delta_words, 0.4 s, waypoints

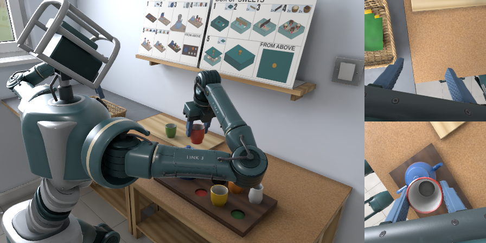R 56 426 899, -12 95 29, 91 -1 41, 54. L -376 407 1255, 24 97 11, 45 -1 -89, 77. Base. Camera 631, 0 40 92, 100 -1 0

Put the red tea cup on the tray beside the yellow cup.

R right 9 down 19 near 66 ccw 1 close 10 L right 0 tipaway 0 B500500500
